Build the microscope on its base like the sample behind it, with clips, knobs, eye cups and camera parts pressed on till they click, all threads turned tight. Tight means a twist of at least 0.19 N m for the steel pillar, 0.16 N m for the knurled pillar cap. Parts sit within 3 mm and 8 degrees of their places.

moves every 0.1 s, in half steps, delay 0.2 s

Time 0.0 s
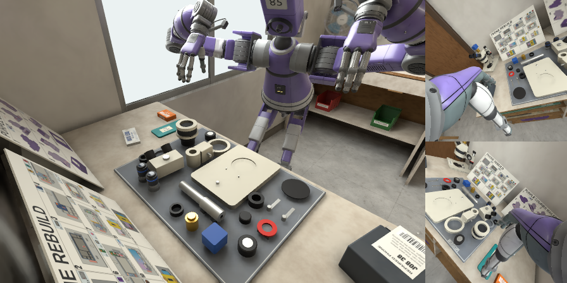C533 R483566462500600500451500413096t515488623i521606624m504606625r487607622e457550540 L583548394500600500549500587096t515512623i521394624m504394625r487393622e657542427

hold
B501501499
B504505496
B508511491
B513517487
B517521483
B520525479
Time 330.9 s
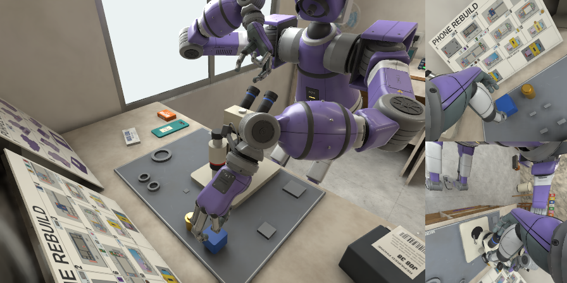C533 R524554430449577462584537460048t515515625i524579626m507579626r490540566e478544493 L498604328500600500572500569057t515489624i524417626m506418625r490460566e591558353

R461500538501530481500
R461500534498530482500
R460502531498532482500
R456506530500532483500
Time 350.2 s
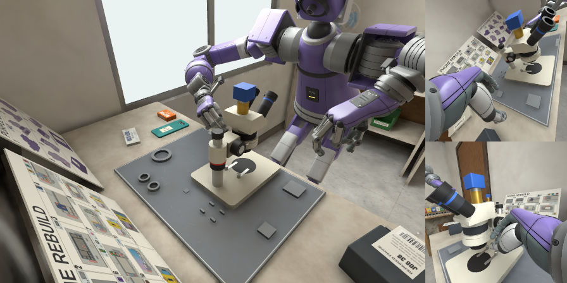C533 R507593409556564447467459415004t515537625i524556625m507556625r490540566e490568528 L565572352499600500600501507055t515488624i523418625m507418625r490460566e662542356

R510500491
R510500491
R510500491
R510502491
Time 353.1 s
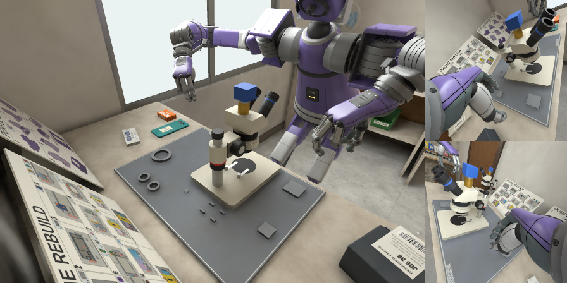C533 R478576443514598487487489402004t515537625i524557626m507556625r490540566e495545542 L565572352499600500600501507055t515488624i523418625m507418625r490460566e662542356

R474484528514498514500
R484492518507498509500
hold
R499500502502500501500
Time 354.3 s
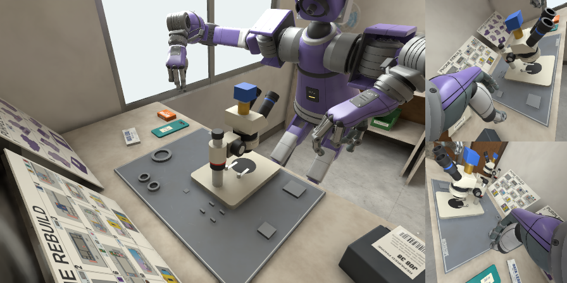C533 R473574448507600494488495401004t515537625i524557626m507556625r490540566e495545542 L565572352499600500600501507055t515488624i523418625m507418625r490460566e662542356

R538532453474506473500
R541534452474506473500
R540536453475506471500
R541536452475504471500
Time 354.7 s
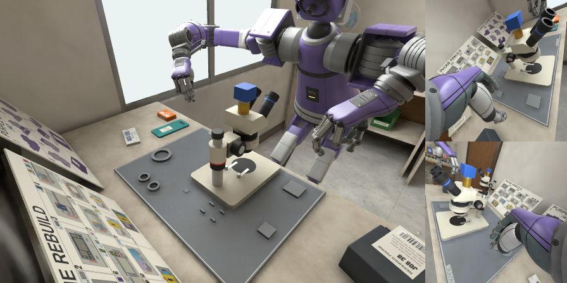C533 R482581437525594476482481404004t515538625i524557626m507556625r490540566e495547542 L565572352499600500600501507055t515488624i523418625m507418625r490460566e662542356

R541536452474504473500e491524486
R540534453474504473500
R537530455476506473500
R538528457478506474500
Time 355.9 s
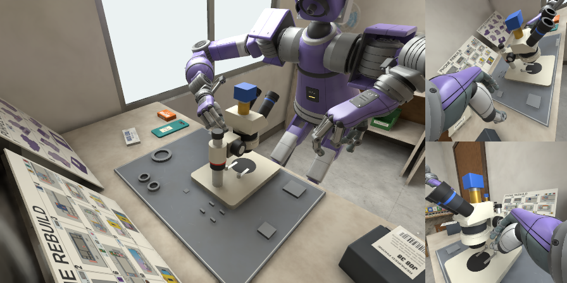C533 R508593409554565446464460416004t515538625i524557626m507556625r490540566e488562528 L565572352500600500600500507055t515488624i523418625m507418625r490460566e662542356

hold
hold
R503500499
R507500494
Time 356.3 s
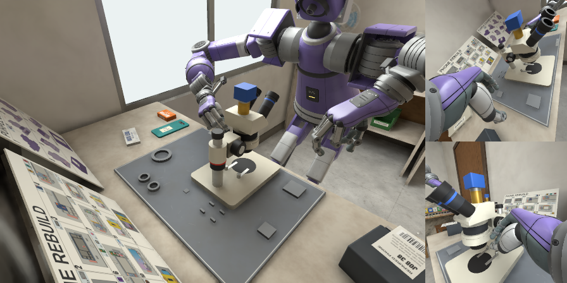C533 R508594409554564446464460416004t515538625i524557626m507556625r490540566e488563528 L565572352499600500600501507055t515488624i523418625m507418625r490460566e662542356

R507500492e491488490
R507500492e491486490
R507500492e493490491
R507500492e494492489
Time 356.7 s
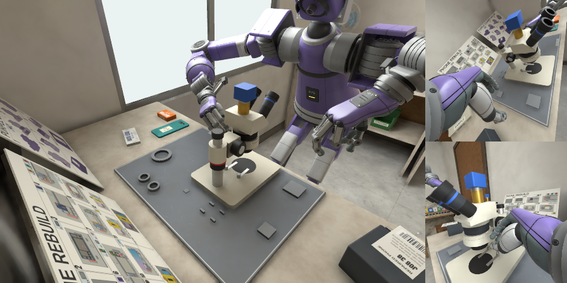C533 R509594407554564446464460416004t515538625i524557626m507556625r490540566e487561526 L565572352500600500600500507055t515488624i523418625m507418625r490460566e662542356

R507500492e494492489
R509500493
R510500491
R510500491
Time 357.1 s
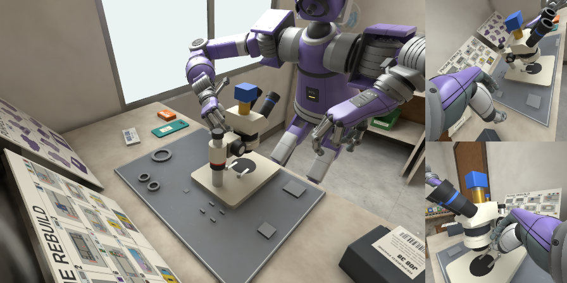C533 R511593406554564446464460416003t515538625i523555625m507556625r490540566e486559524 L565572352499600500600501507055t515488624i523418625m507418625r490460566e662542356

R507502494i501503501
Ri501504501
Ri501505502
hold
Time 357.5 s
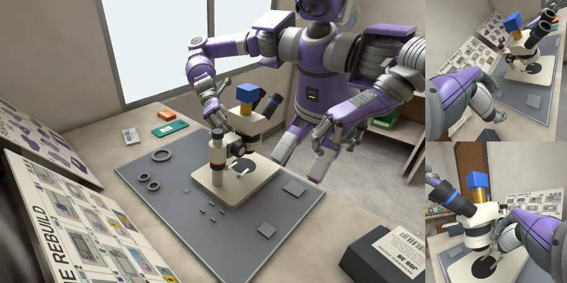C533 R512593405555564446464460416002t515537625i523554625m507556625r490540566e485557522 L565572352500600500600500507055t515488624i523418625m507418625r490460566e662542356

Ri501505502e501506503
R493502506i501505501e506512511
R489502513e511514522
R485500516
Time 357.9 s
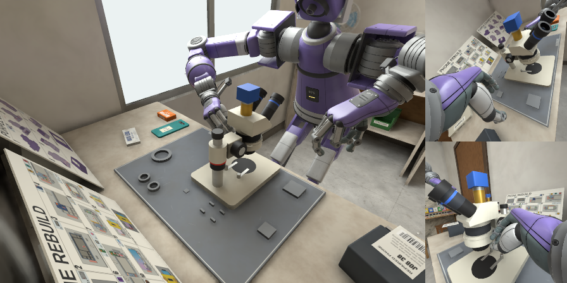C533 R512594405554564446464460416003t515537625i524555625m507556625r490540566e485558523 L565572352500600500600500507055t515488624i523418625m507418625r490460566e662542356

R488500515i500499500
R493500508i499497499
hold
R500500500
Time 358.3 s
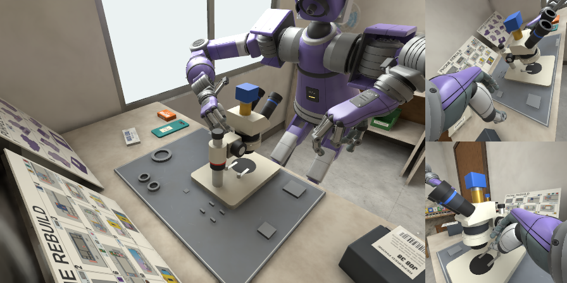C533 R510594408554564446464460416005t515538625i524559626m507556625r490540566e487561527 L565572352499600500600501507055t515488624i523418625m507418625r490460566e662542356

hold
R499500504
R489498513502500501500
R476494527505500504500
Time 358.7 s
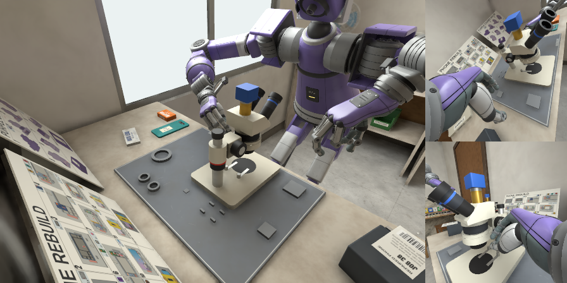C533 R509594408554564446464460416004t515538625i523557625m507556625r490540566e488561527 L565572352499600500600501507055t515488624i523418625m507418625r490460566e662542356

R465484540510498513500
R455472549517496522500
R450466556524494527500
R449466557526494527500
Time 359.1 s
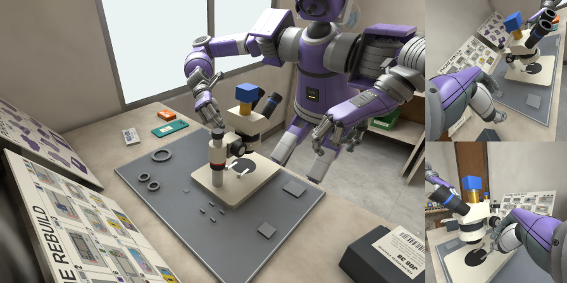C533 R502590416549573452469463412004t515538625i523557625m507556625r490540566e490555534 L565572352499600500600501507055t515488624i523418625m507418625r490460566e662542356

R447464557526496527500
R447464557524496527500
R449466557523494529500
R447466557525494529500
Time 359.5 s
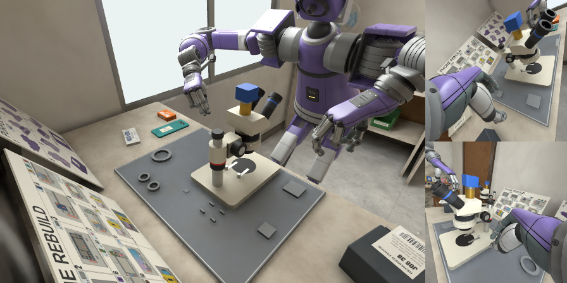C533 R490584429533589469479475406004t515538625i523557625m507556625r490540566e493548540 L565572352499600500600501507055t515488624i523418625m507418625r490460566e662542356

R447466557526496527500
R451466554526496527500
R453468554524494527500
R457474548521496523500
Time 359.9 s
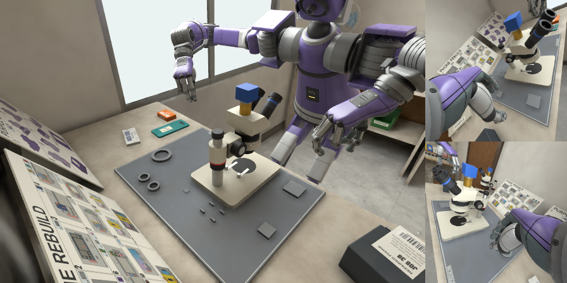C533 R478576443514598487486489402004t515538625i523557625m507556625r490540566e495544542 L565572352499600500600501507055t515488624i523418625m507418625r490460566e662542356

R468480537517498517500
R480488522511498511500
R490496509506498507500
hold
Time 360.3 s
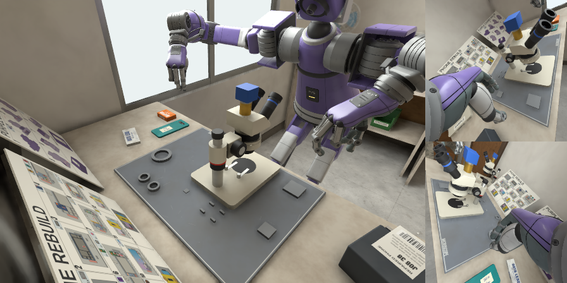C533 R470572451501600499489499401004t515538625i523557625m507556625r490540566e495543543 L565572352499600500600501507055t515488624i523418625m507418625r490460566e662542356

R500500500500500500500
hold
hold
hold
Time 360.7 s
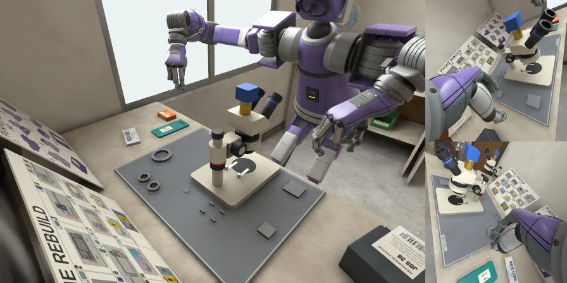C533 R470572452500600500489500401004t515538625i523557625m507556625r490540566e495543543 L565572352499600500600501507055t515488624i523418625m507418625r490460566e662542356

hold
hold
hold
hold
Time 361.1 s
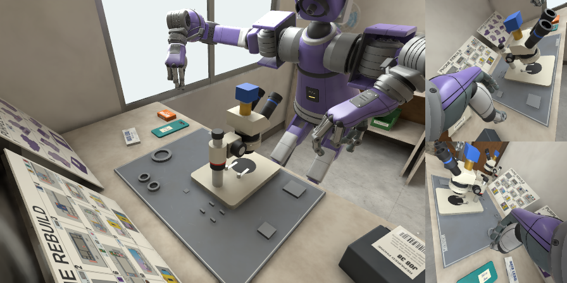C533 R470572452500600500489500401004t515538625i523557625m507556625r490540566e495543543 L565572352499600500600501507055t515488624i523418625m507418625r490460566e662542356

hold
hold
hold
hold
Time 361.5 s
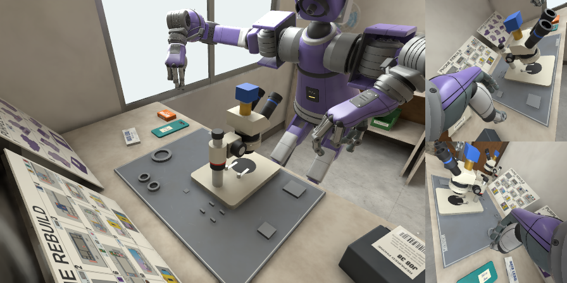C533 R470572452500600500489500401004t515538625i523557625m507556625r490540566e495543543 L565572352499600500600501507055t515488624i523418625m507418625r490460566e662542356

done
